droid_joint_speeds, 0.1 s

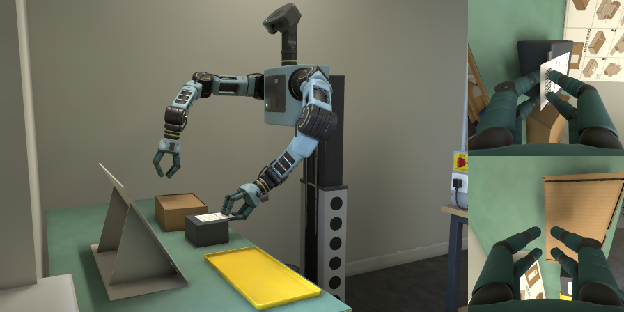R joints 96 7 -120 72 -87 59 66, 558 -20 186, 21 0 -98, -98 1 -21, 13, tips 19 -15 131, 19 14 131, -19 15 131, -19 -14 131. L joints 47 58 -116 119 -32 -75 -58, 395 240 80, 84 9 -53, 53 6 85, 5, tips 19 11 131, 19 -10 131, -19 -10 131, -19 8 131. Torso joints 822. Base. Camera 815 1548 456, -32 -94 -13, -95 32 -1

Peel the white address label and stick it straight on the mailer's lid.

[0.00, 0.00, 0.00, -0.01, 0.00, 0.00, -0.01, 0.89, 0.000, 0.000, 0.000, 0.000, 0.000, 0.000, 0.000, 0.000, 0.000, 0.000, 0.000, 0.000, 0.00, 0.00, 0.00, 0.00, 0.00, 0.00, 0.00, 1.00, 0.000, -0.012, 0.010, 0.000, 0.014, 0.000, 0.000, 0.013, 0.000, 0.000, 0.025, 0.001, 0.000, 0.000, 0.000, 0.00]
